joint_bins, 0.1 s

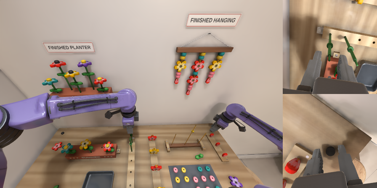R joints 114 98 55 85 -61 -87 -22, 401 -615 33, 12 8 -99, 56 -83 0, 30. L joints 119 14 72 97 -36 -92 3, 432 -28 192, 1 0 -100, -98 19 -1, 30. Torso joints 713. Base. Camera 134 -20 643, 78 -18 -60, -22 -97 0

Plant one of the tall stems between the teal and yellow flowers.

128 128 128 128 128 128 128 80 125 128 127 129 123 131 128 82 128 128 128 128
